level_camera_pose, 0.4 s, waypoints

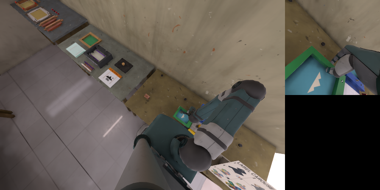R 442 926 178, 1 100 -7, 64 5 76, 5, tips 16 32 124, 16 60 125, 7 45 63. Base. Camera 1853, 0 93 36, 100 0 0
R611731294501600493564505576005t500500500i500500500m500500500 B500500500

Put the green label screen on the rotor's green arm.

R611732294500600493564505576000t500508498i500494498
